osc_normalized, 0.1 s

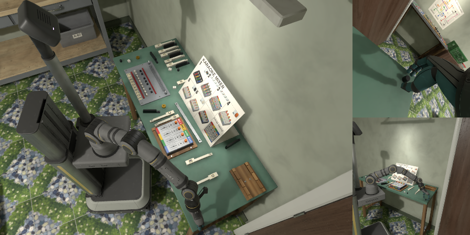R 523 -400 21, 0 0 -100, 27 -96 0, 28, tips 13 19 105, 20 59 106, 6 60 106. Base. Camera 401 -559 1247, 3 51 -86, 100 -5 1

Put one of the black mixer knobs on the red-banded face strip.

[0.000, 0.000, 0.000, 0.000, 0.000, 0.000, 0.32, 0.000, 0.000, 0.000, 0.000, 0.000, 0.000, 0.000, 0.000, 0.000, 0.000, 0.000, 0.000]
